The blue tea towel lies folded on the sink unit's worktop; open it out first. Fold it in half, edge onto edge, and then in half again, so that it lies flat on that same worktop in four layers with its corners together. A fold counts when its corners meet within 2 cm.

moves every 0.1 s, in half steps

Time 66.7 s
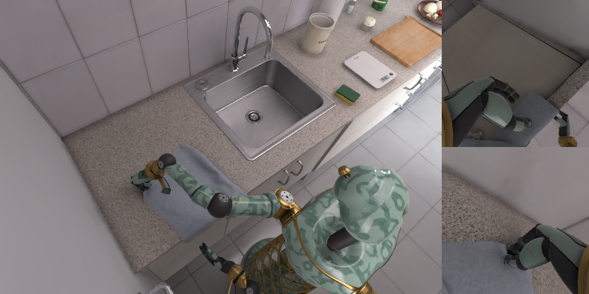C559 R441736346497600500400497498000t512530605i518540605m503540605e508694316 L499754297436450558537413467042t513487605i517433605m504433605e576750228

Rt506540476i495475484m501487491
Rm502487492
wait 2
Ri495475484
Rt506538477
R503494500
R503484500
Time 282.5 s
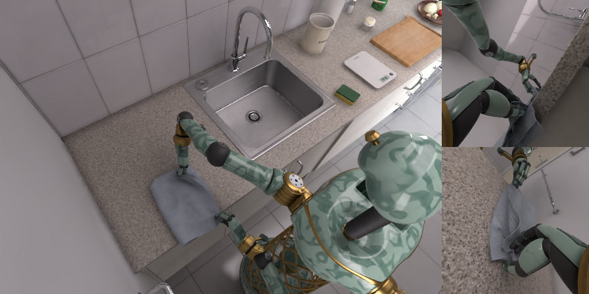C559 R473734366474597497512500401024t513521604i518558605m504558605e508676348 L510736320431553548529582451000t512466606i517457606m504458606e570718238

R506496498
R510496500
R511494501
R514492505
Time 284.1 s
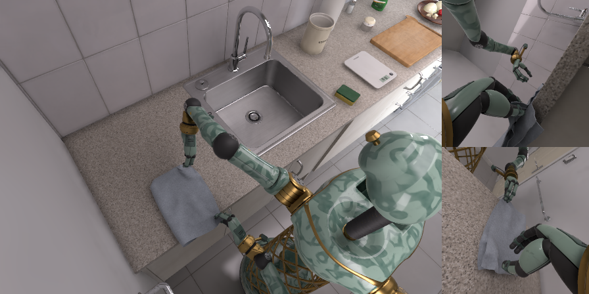C559 R479719367474597497512500401025t513521604i518558605m504558605e512662347 L509736320431553548529582451000t512466606i517457606m504458606e570718239

hold
hold
hold
hold
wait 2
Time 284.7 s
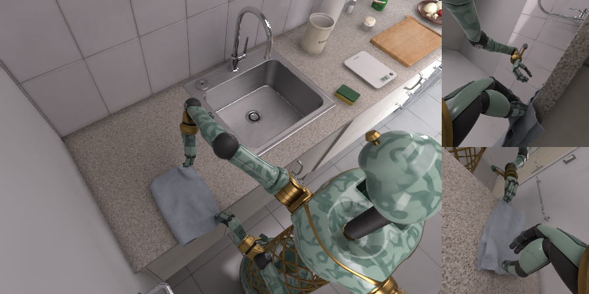C559 R480718367474597497512500401025t513521604i518558605m504558605e512662347 L510736320431553548529582451000t512466606i517457606m504458606e570718238

hold
hold
hold
hold
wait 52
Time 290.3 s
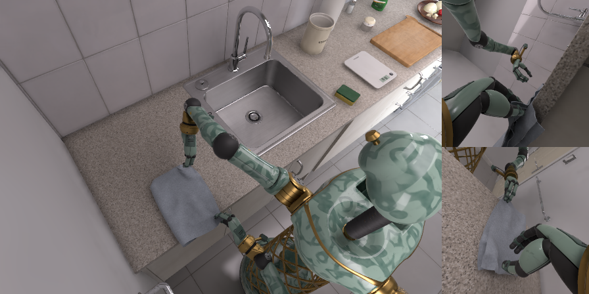C559 R480718367474597497512500401025t513521604i518558605m504558605e512662347 L510736320431553548529582451000t511466606i517457606m504457606e570718238

R500502490499514498500t500492500i500508500m500508500 L503496500t502486495i500509497m500504497
R494504482498526494500t500483500i500516500m500516500 L501494502t502496498i501500500m499497499
R491504479497530492500t500478500i500521500m500520500 L502492503t501508499i501487501m499488499
R493504478497530492500i500516500m500516500 L502492503t501513499i500484500m500486499
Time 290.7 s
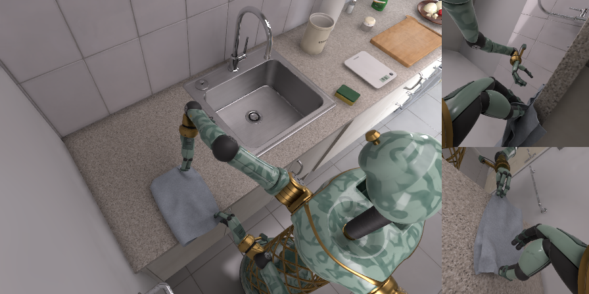C559 R478719364477597499497499400052t513507604i518572606m504572606e512661344 L509735320431553548529582451000t512467605i518455606m503454606e569717239

R493504478497530492500 L502494503t501515499i499484499m500487499
R491504479497528492500 L501494504t500509500i499492499m500493500
R492504481497528492500t500499500 L501492504i500498499m500498500
R492504481498530494500 L502492503
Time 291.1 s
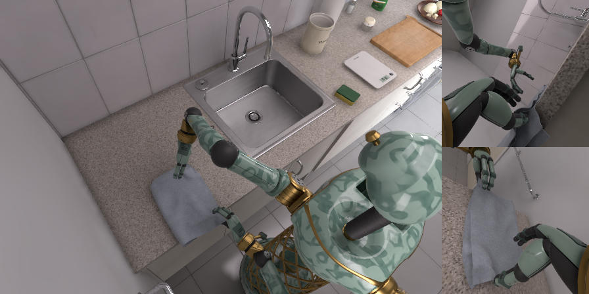C559 R475721360484599501475497403070t513498604i518580605m504581606e511660339 L509734321431553548529582451026t512480605i517441606m503442605e568717240

R492504481496526495500 L508494497
R494504482496524495500 L512496493
R495504484498522494500 L514498492
R495504484498522494500 L514498489
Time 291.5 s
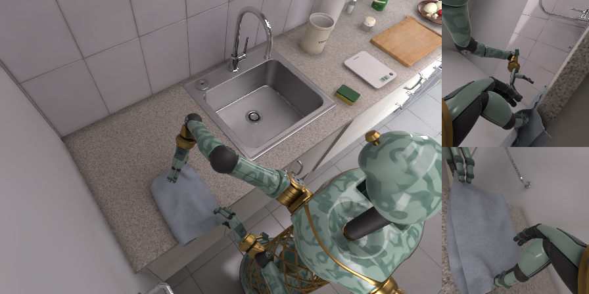C559 R473722356488599502456497410070t513498604i518581605m504581606e510659334 L510733320431553548529582451026t512480605i518442605m503442605e569716238

R492506483498522494500 L518498484
R492508483496524495500 L521498481
R495508484496526495500 L521496478
R495508484498524494500 L521494478
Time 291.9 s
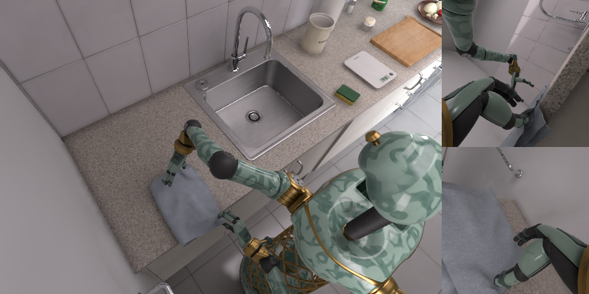C559 R471724353493600501440497420070t513498604i518581605m504581606e510659330 L514733316431553548529582451026t512480605i518442605m503442605e570715233

R493510485498524494500 L523490474
R495512486498524494500 L524484469
R495512486498524494500 L524480469
R496512488498524494500 L522482470e511490471
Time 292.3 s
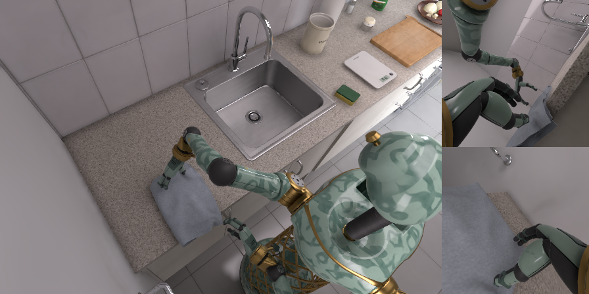C559 R469726350499600501426499432070t513498604i518581605m504581606e510659325 L518730310431553548529582451026t512480605i518442605m503442605e572713226

R498506491499514498500 L515490483e509496483
L506496495e503500498
R503500500500500500500
hold
